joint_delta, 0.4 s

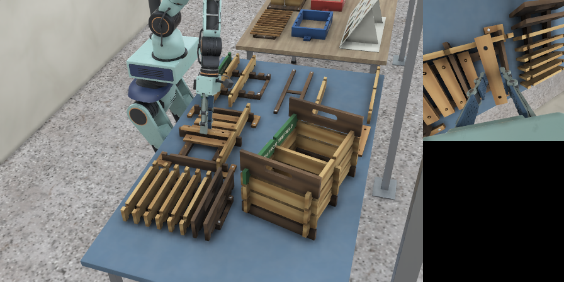R joints -4 32 -51 128 26 17 -64, 320 -343 925, 1 -38 -93, 2 -93 38, 33. Torso joints 373. Base. Camera 898 -1630 1944, -32 73 -61, 93 35 -7

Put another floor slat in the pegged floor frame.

R613516568493510439453467 B500500500
